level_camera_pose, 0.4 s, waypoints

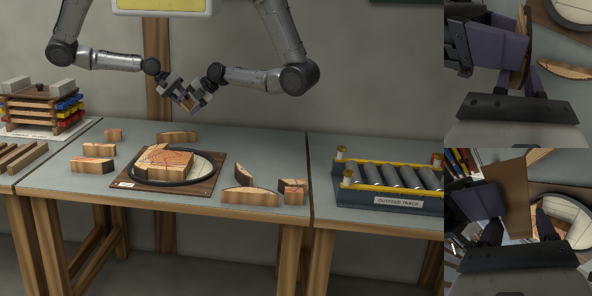R -124 459 1454, -70 70 11, 70 71 -10, 61. L -143 455 1504, 70 71 -11, -71 71 6, 28. Base. Camera 1454, 1 40 92, 100 -2 0
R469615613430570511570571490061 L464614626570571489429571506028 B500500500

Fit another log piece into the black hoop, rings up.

R476609612430571510570571490061 L464614626569571489429570506018
